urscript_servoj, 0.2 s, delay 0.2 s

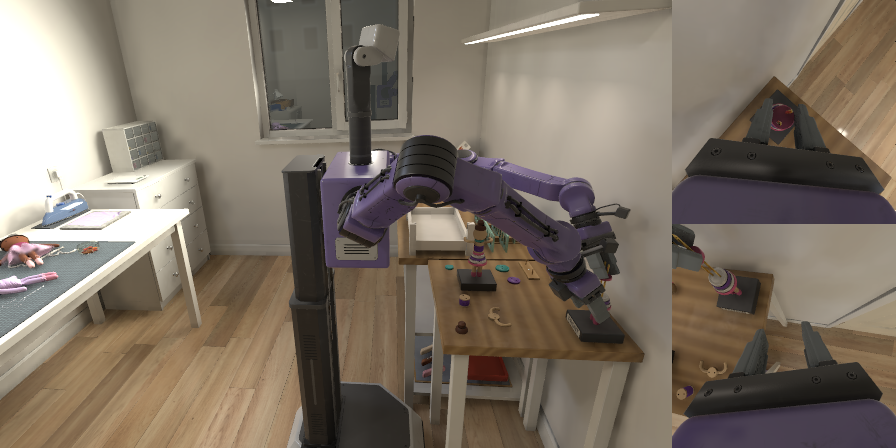R joints 153 46 9 115 97 25 19, 560 -297 965, 54 18 -82, 32 -95 0, 48. L joints 94 -5 76 41 98 60 -34, 671 -124 960, 29 -48 -83, -86 -52 0, 33. Torso joints 732. Base. Camera 134 -1096 1482, -14 92 -37, 99 13 -5
servoj([2.6711, 0.8026, 0.1572, 2.0066, 1.6956, 0.4276, 0.3282]) # right
rq_move(124) # right
servoj([1.6445, -0.0916, 1.3275, 0.7164, 1.7032, 1.0427, -0.5918]) # left
rq_move(167) # left
set_torso([0.732])
set_base([0.000, 0.000, 0.0000])

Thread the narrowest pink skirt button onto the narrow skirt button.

servoj([2.6718, 0.8024, 0.1566, 2.0073, 1.6951, 0.4272, 0.3292]) # right
servoj([1.5553, -0.1053, 1.3166, 0.6882, 1.6896, 0.9660, -0.5930]) # left
rq_move(194) # left
set_base([0.000, 0.000, 0.0002])
